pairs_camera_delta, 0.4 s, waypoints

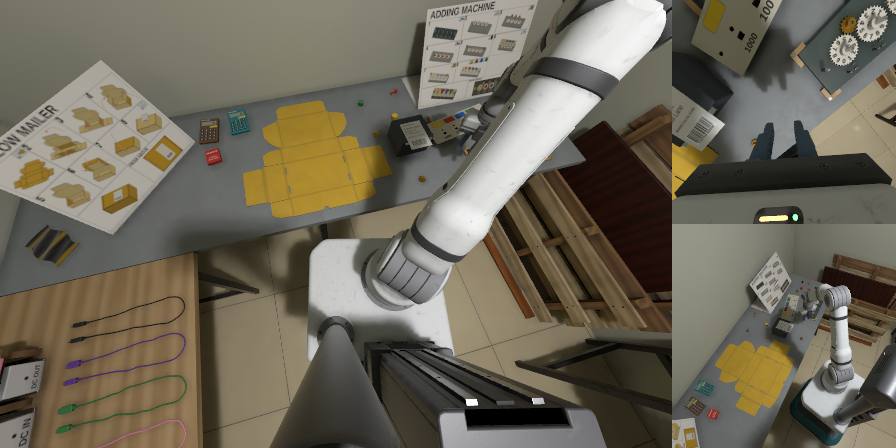R 418 -244 725, 0 37 93, 90 40 -16, 28. Base. Camera 696, 0 -36 -93

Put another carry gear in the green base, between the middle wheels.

position x=-83 y=+41 z=+3 rotation rx=+0.4 ry=-1.3 rz=-2.0 grip=-1 | base forward=+0 left=+0 turn_left=+0.0
